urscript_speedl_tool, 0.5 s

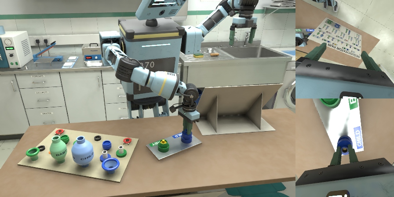R 191 625 923, 0 100 0, -45 0 89, 22. L 486 236 1162, 0 100 0, 95 0 30, 110. Base. Camera 700, 0 43 90, 100 1 0

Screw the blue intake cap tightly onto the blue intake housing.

speedl(in_tool([-0.001, 0.000, 0.001, 0.01, 0.00, 2.18]), a=5) # right
rq_move(255) # right
speedl(in_tool([0.000, 0.000, 0.000, 0.00, 0.00, 0.00]), a=5) # left
rq_move(0) # left
set_base([0.000, 0.000, 0.000])
